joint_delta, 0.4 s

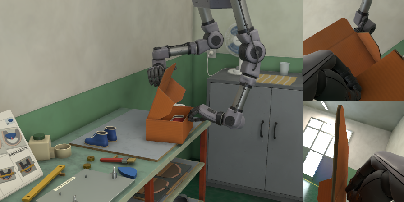R joints -25 -2 109 83 -72 -81, 262 -8 256, 9 73 -68, 39 60 70, 0, tips 14 43 123, 21 53 126, 5 51 125, -11 51 122, -29 52 110. L joints -24 5 46 140 -79 -163, 127 71 95, 61 -55 -57, -42 38 -82, 0, tips 15 -42 124, 21 -52 125, 5 -50 125, -11 -51 122, -29 -52 110. Torso joints 758. Base. Camera 720 1814 686, -21 -94 -26, -97 22 -1

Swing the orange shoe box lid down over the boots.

R507508466522511466500t501502500i500498499m500499500r500501500l500500500 L510494518480520519501t501497499i500502499m500501499r500500499l500499500 B500500500
